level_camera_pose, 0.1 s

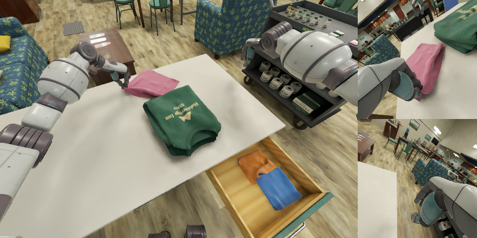R 390 492 765, 1 99 14, 6 -14 99, 31, tips 21 33 153, 30 83 155, 6 84 155. L -330 583 662, -1 100 0, -84 -1 -54, 0, tips 20 -46 154, 31 -62 155, 6 -62 155. Base. Head 0 55. Camera 1426, 0 82 57, 100 0 0
R598623441501599514506486599031t500500500i500500500m500500500 L418646415499600500416499446000t500500500i500500500m500500500 B500500500 E500500

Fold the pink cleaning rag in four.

R597622441501599514506486599031 L417646415500600500416500446000t504478493i498512495m500506497 B485509535 E500499
